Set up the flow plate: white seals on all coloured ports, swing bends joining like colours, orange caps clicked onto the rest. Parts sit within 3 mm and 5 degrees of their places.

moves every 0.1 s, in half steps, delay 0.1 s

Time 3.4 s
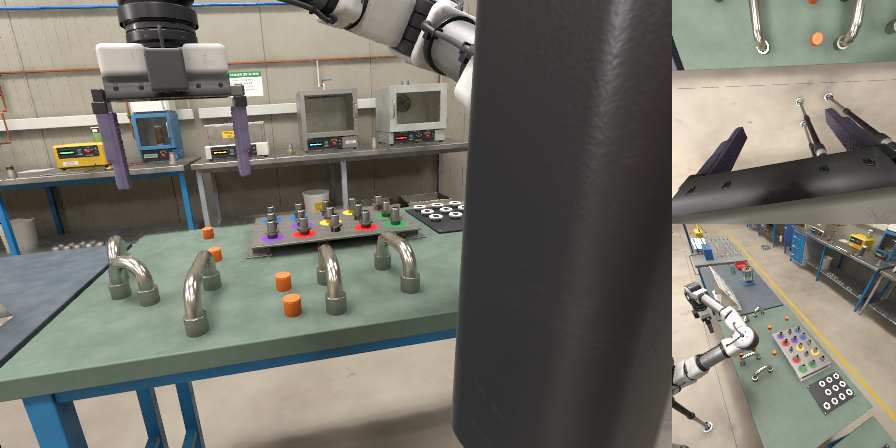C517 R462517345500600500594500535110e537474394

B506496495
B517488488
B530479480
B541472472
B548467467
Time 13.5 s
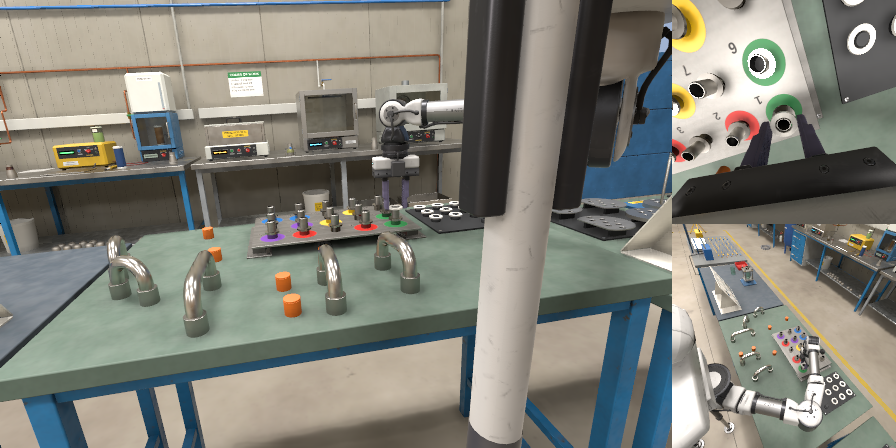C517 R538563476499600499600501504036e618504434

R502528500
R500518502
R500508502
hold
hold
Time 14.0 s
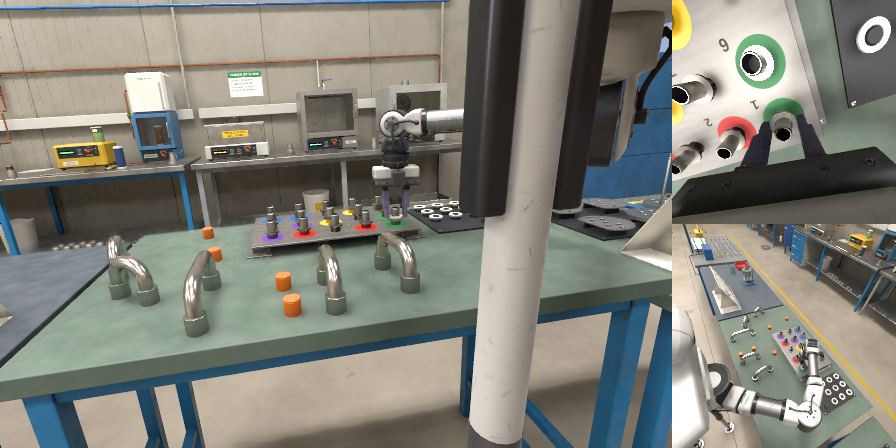C517 R538568476499600499600501504036e618506434

R500504502500500500512
hold
hold
hold
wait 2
R500490498
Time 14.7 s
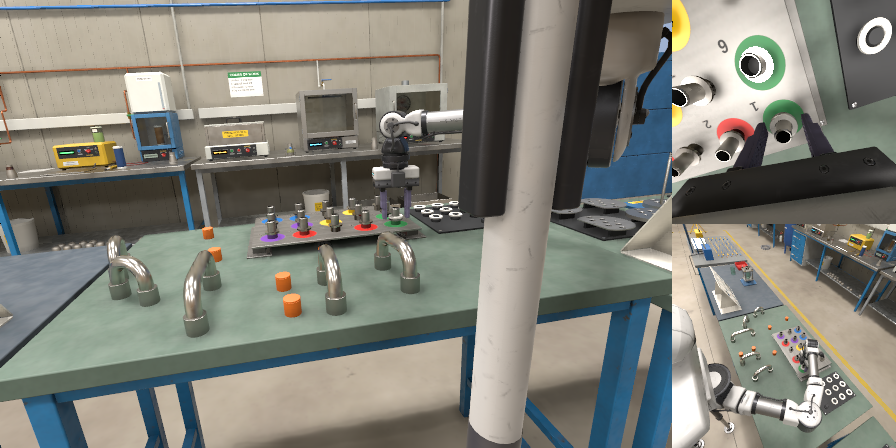C517 R538569476499600499600501504048e618506434

R500474498
R502458500
R502448502
R515458506
R537478516500502500500
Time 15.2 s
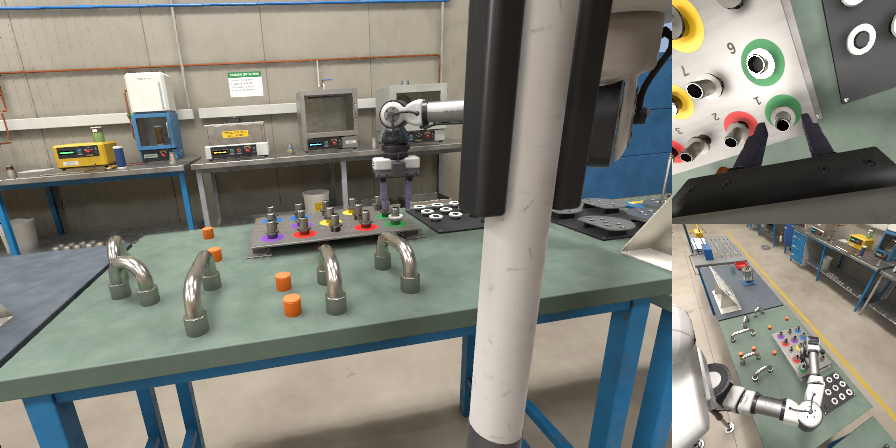C517 R538561476499600499600501504048e619502434

R563494528500504500500
R587500536500504500500
R600500540500504500500
R604500542500504498500
R602500542500504498500e534506472
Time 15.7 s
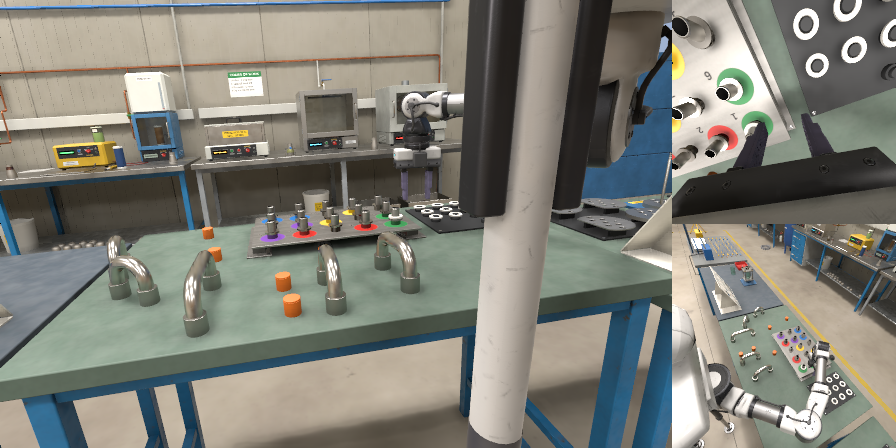C517 R555558483499600499600501501048e627501428

R602502542500504500500
R602504542500504500500
R603504544
R598516541502504498500
R591538538
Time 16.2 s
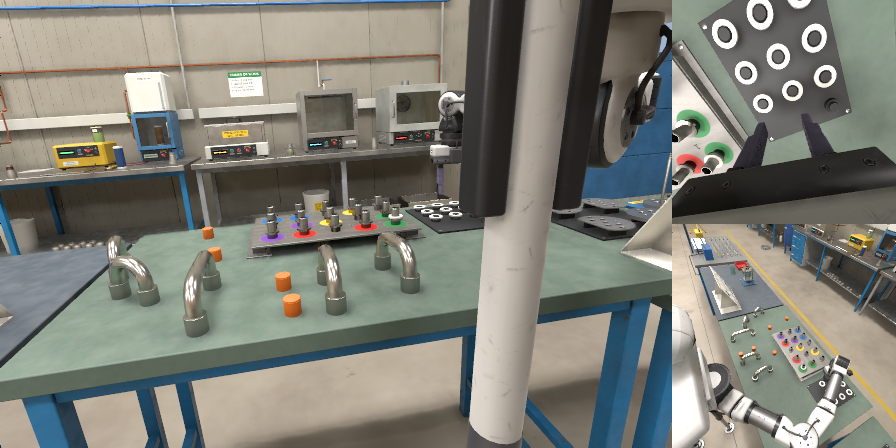C517 R581559495499600499600501498048e635502421

R578552532500504500500
R557550525
R533536515
R515518506
hold
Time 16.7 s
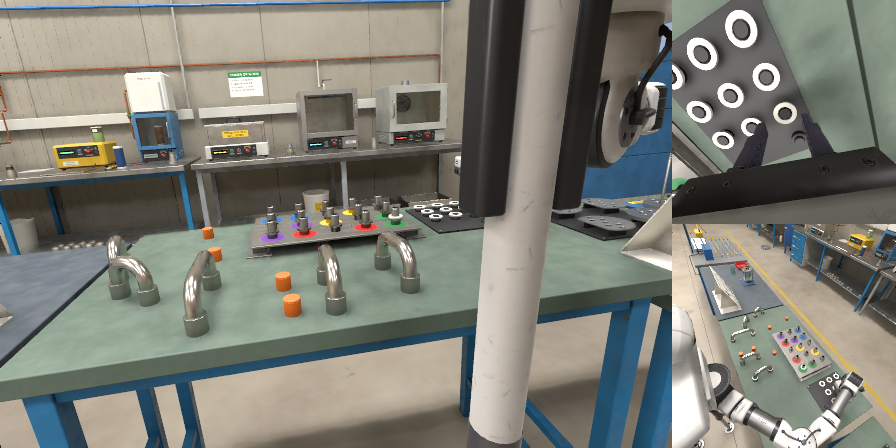C517 R598569502499600499600501496048e636507420

hold
hold
hold
R496512503
R497526505502500498500
R496530503
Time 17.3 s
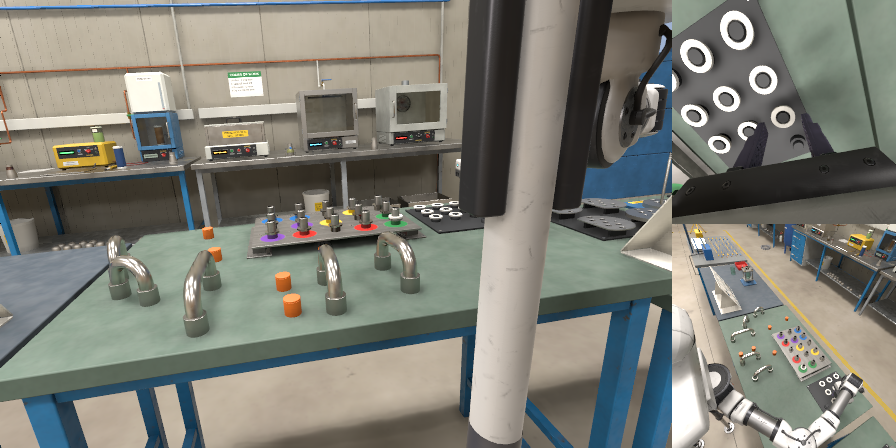C517 R599571502500600499600500496048e636508420

R500524500
R500516500
R500510500
hold
hold
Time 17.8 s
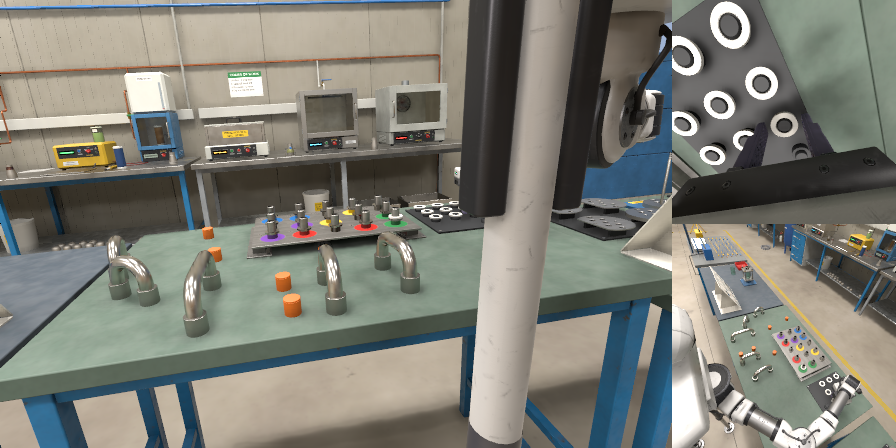C517 R598576503500600500600500496048e636510420

R500500500500500500477
hold
hold
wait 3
R500498500
R498484498
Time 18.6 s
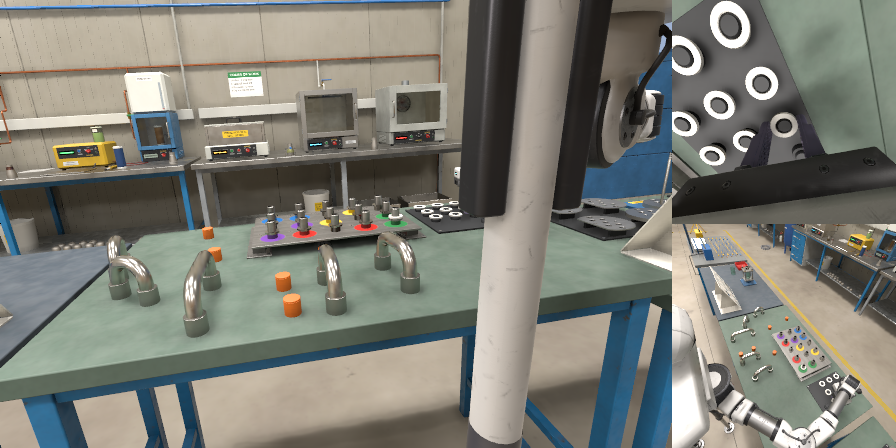C517 R598576503500600500600500496036e636511420

R491466495
R470444489
R448430482
R429432475
R416444471
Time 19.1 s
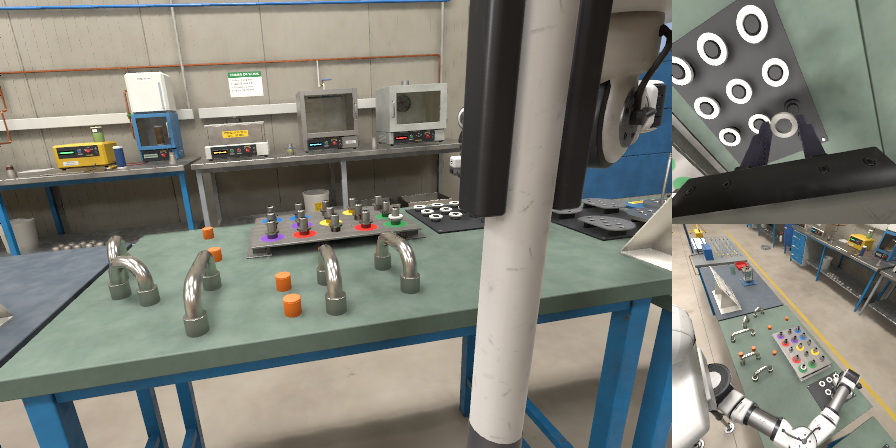C517 R593566500501600500600499496036e636505420

R407468467e481488517
R401484466e479500520
R399498464
R397498464
R396502462
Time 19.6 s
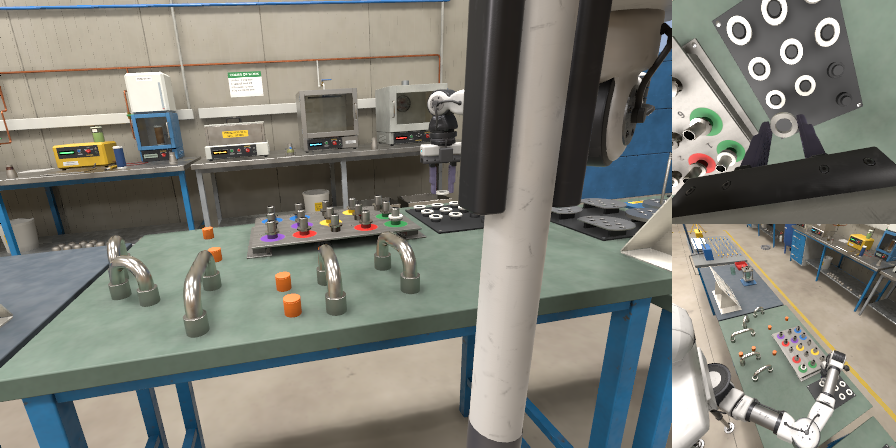C517 R569557492501600500600499496036e631502425

R399500464
R399500464
R399500464
R399500464500500502500
R399500464
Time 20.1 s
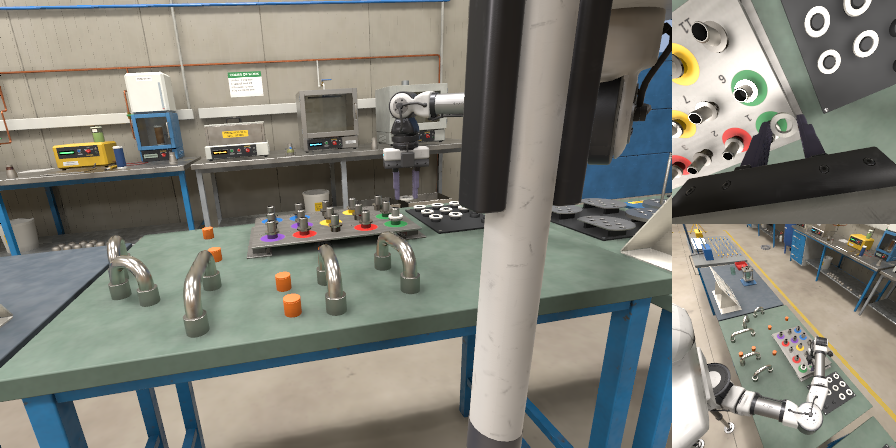C517 R543558482501600500600499496036e619501433

R401500464
R409500466
R433502475
R459504485
R481504493
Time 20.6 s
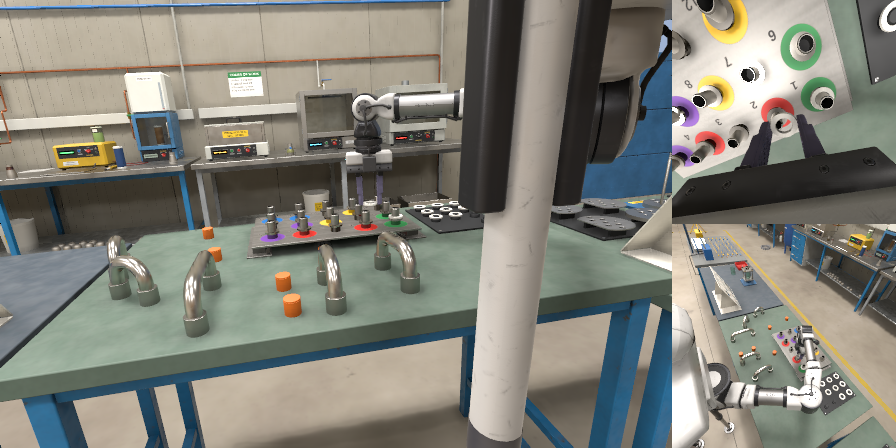C517 R520558474500600500600500496036e605500441

hold
hold
hold
R502508500
R502518500
R502524500
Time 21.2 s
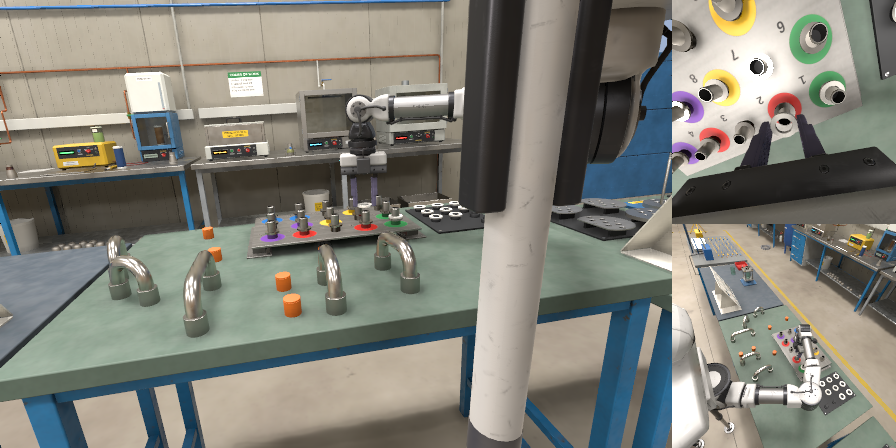C517 R518559473500600500600500496036e603501442

R500524502
R500528502
R500532500
R500528500
R500518502
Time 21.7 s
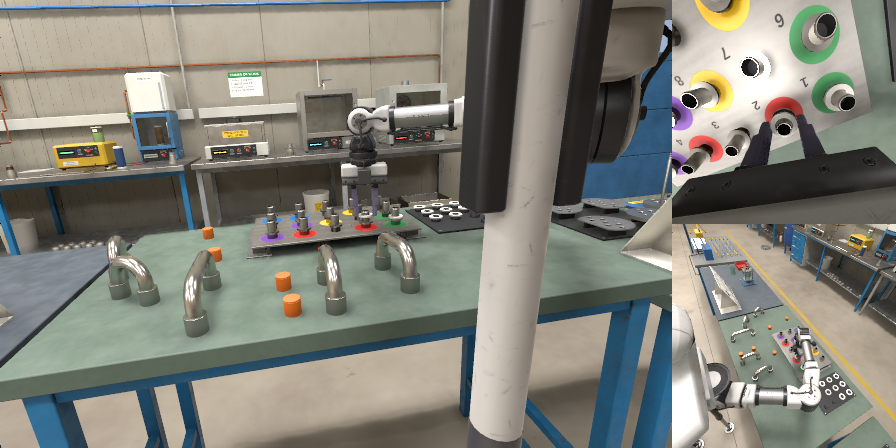C517 R518566473500600500600500496036e603504442

R500508500
hold
hold
R500502500500500500512
hold
hold
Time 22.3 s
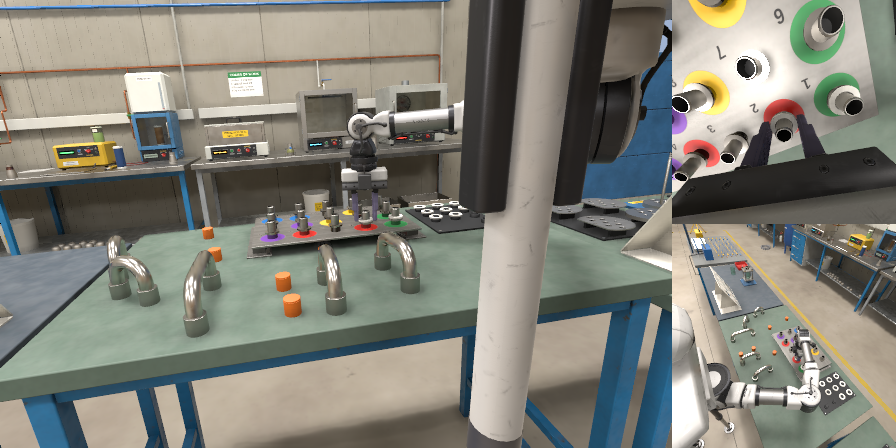C517 R518568473500600500600500496036e603505442

hold
hold
R500500500
R500490500
R500472500
R502456500e498488500
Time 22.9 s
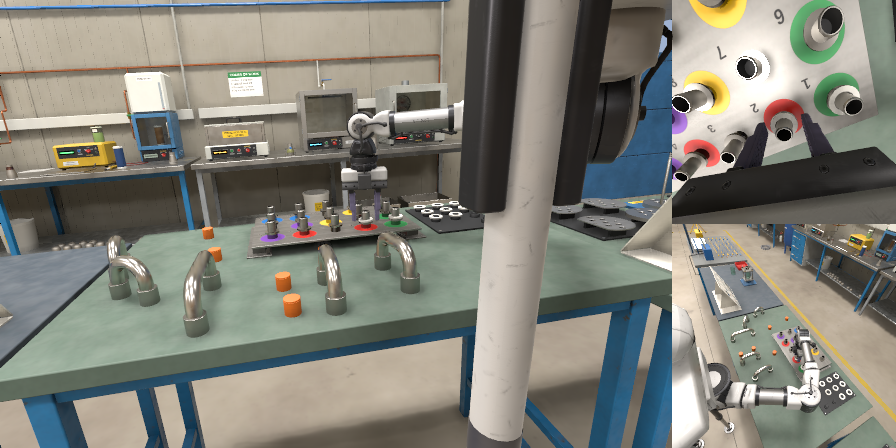C517 R518567473500600500600500496048e603505442

R504450501e504480497
R520460509e513482494
R546476519e530488487
R574494530
R595502537
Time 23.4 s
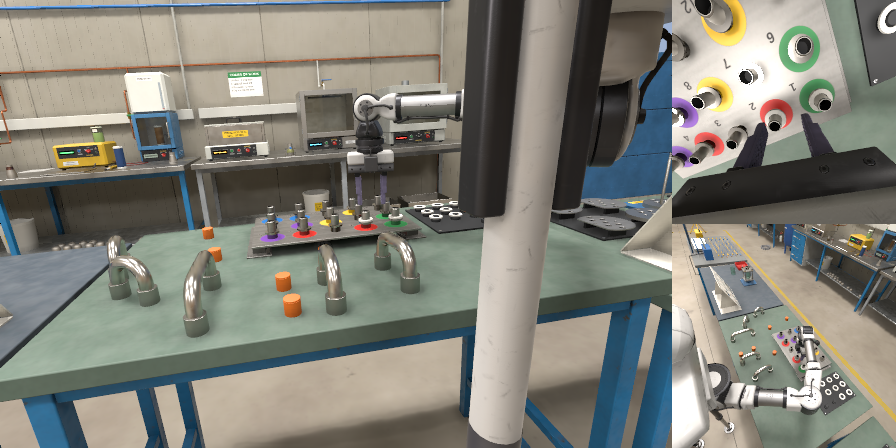C517 R524558475500600500600500496048e607501440

R606502541
R608500543
R608500543
R608500543
R608502543
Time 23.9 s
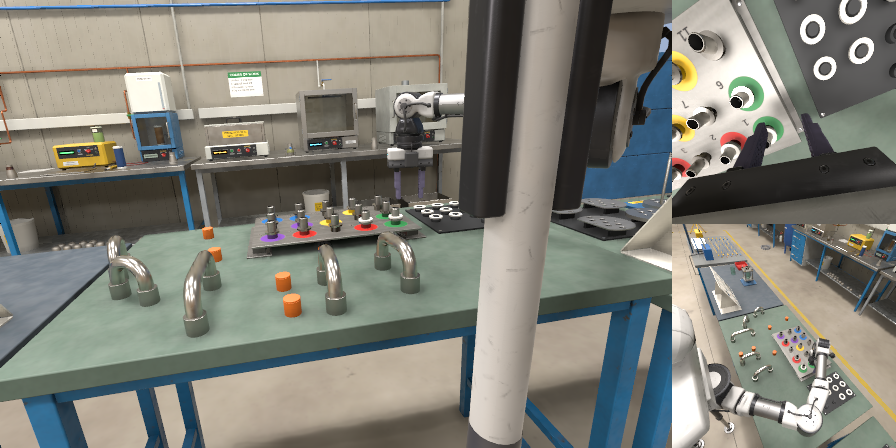C517 R551558486499600500600501496048e622501432

R608502543
R604516542500500498500
R598538539
R582552533
R561550526
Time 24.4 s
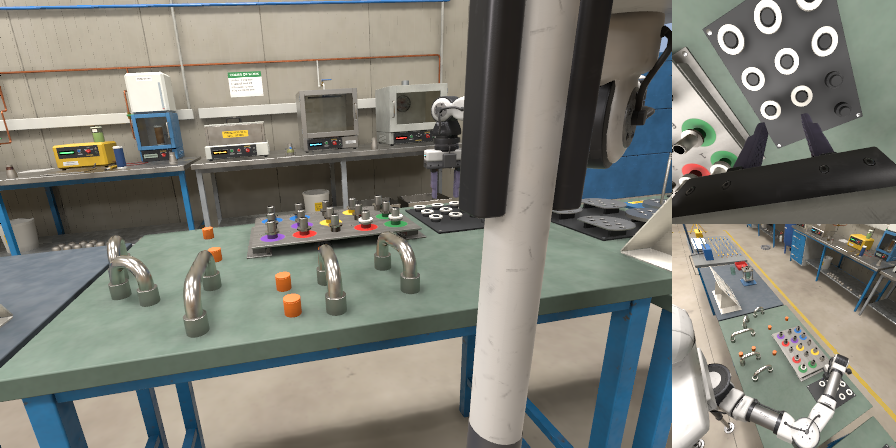C517 R577563497500600500600500496048e631503425

R537536514
R517518507
hold
hold
hold
R498514500
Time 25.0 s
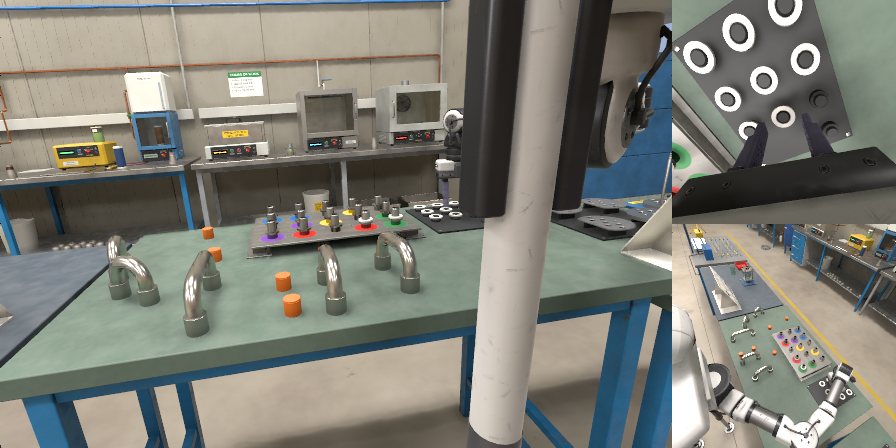C517 R584569500500600500600500496048e633507423

R498528498
R498532498
R500524500
R500514502
R500510500
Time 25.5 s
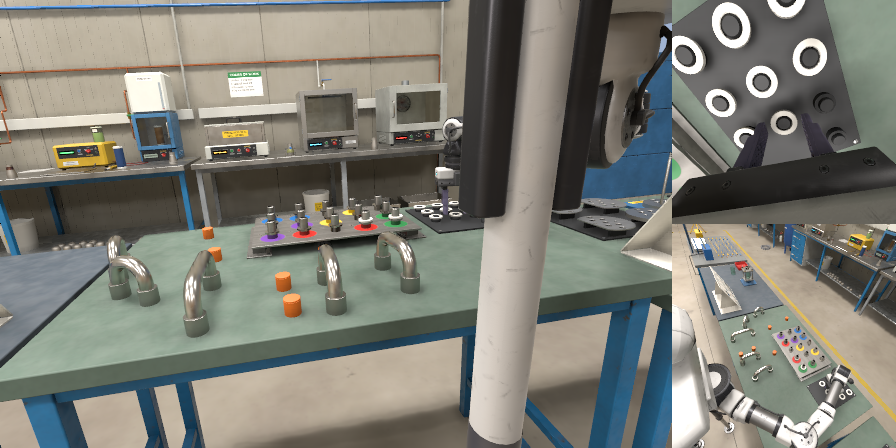C517 R584575500500600500600500496048e633510423

hold
hold
hold
R500500500500500500478
hold
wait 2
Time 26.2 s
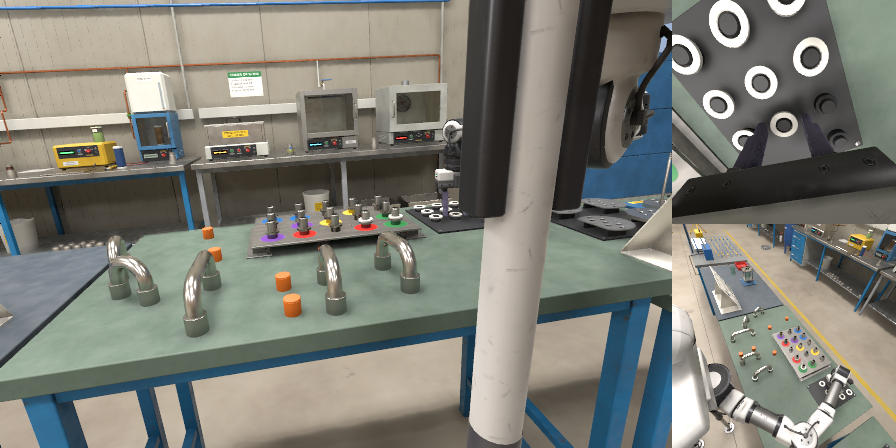C517 R584576500500600500600500496042e633510423

hold
hold
R498490498
R493472497e500494500
R477450494
R451430488
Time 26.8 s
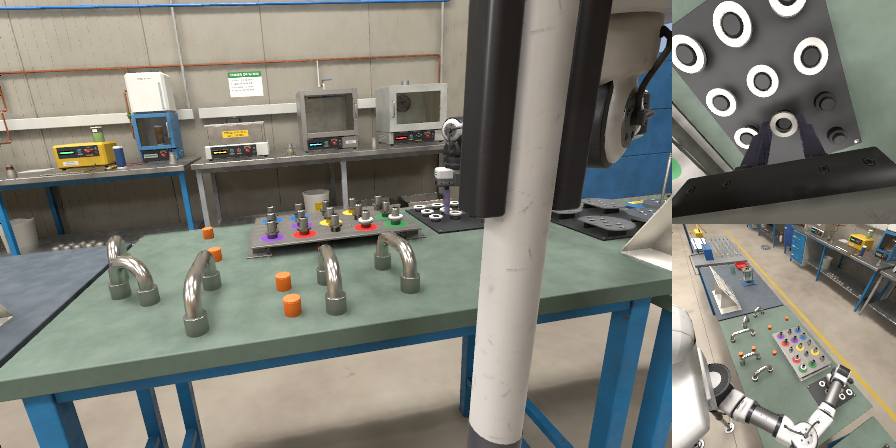C517 R583574499500600500600500496036e633509423

R426428480
R409438475
R400460470
R391482467
R389496468
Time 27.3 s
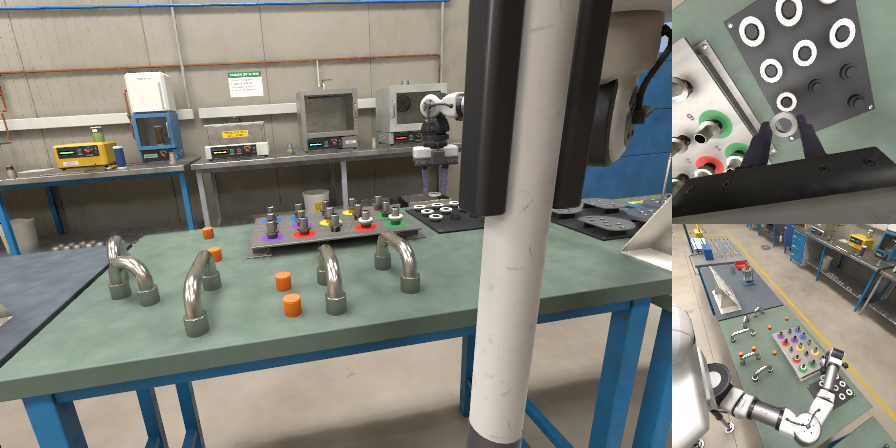C517 R565558494500600500600500496036e627502428

R387502468
R387500468
R389500468
R389500468
R387502466
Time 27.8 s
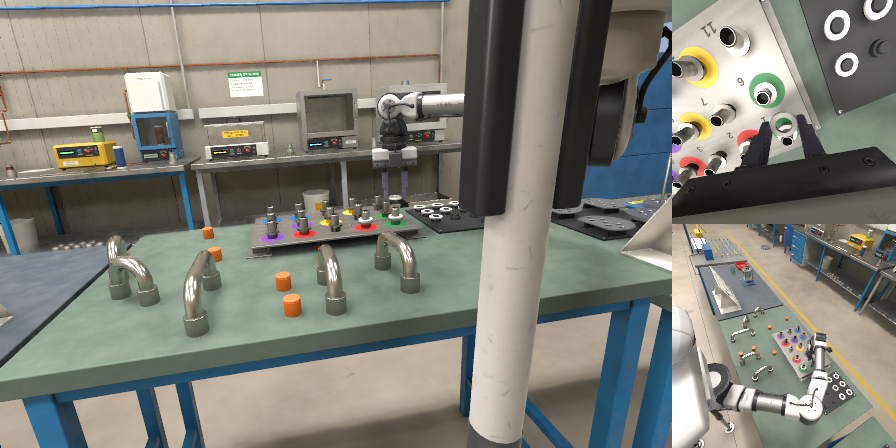C517 R536558486501600500600499496036e613501437

R387500466e422508531
R389500468e419508528
R389500468
R387500468500500502500
R387500466
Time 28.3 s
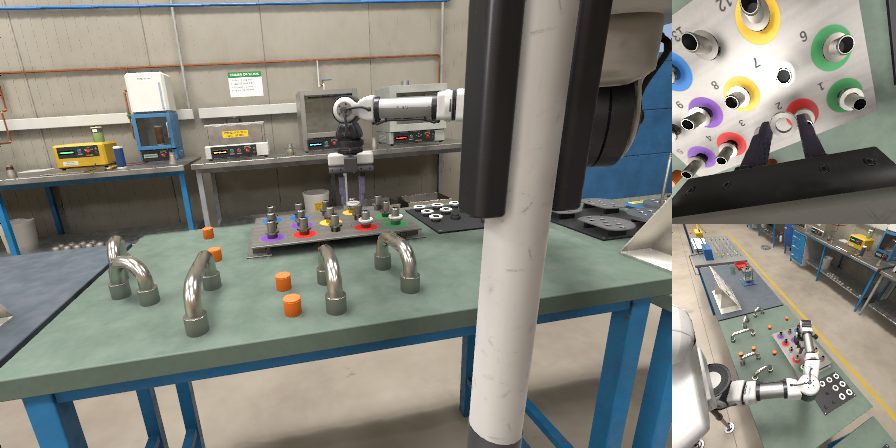C517 R508558477501600500600499496036e592501445

R389500468
R389500468
R389500468
R389500468
R391498467
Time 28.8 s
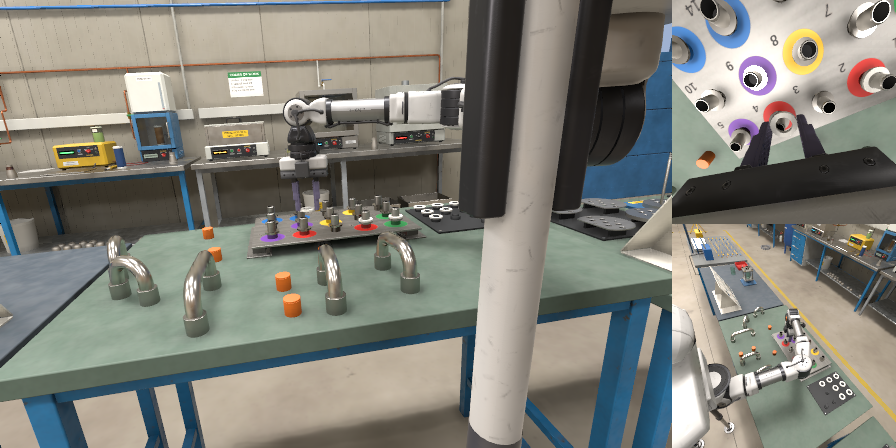C517 R479558468500600500600500496036e567501447

R408500473
R438502480
R466504491
R487502496
hold
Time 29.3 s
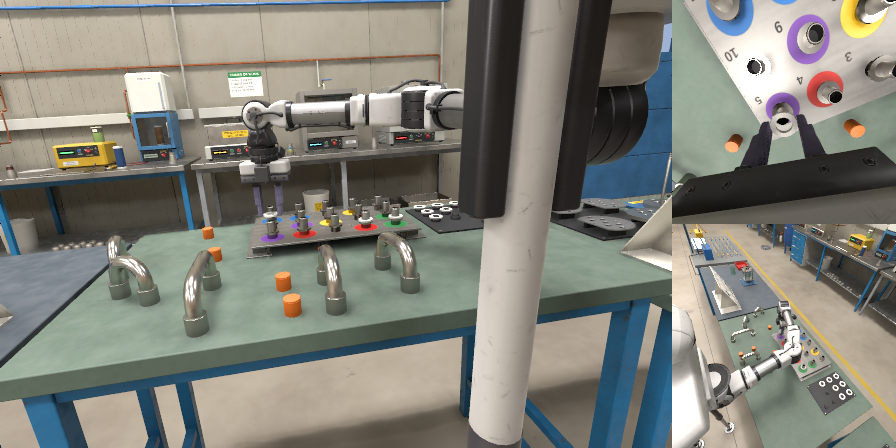C517 R459558462500600500600500496036e548501444

R500500500
R500500500498500500500
hold
hold
R500508500
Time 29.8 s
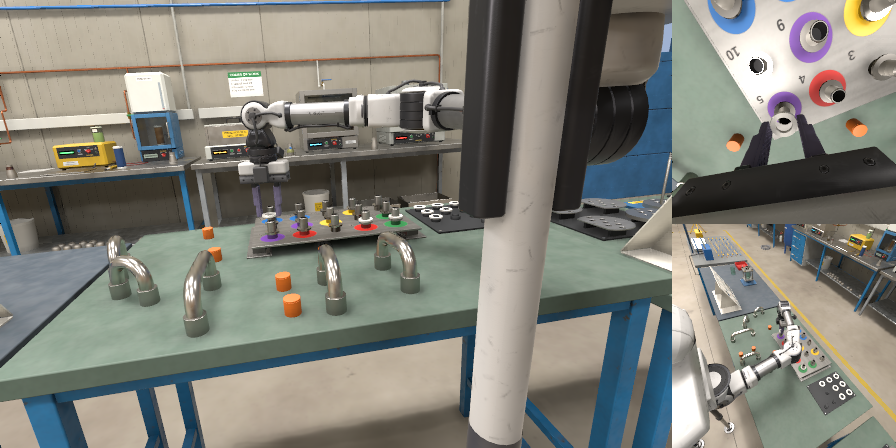C517 R459559462500600499600500496036e548501444

R502518500
R502524500
R502524500
R500528500
R500532500
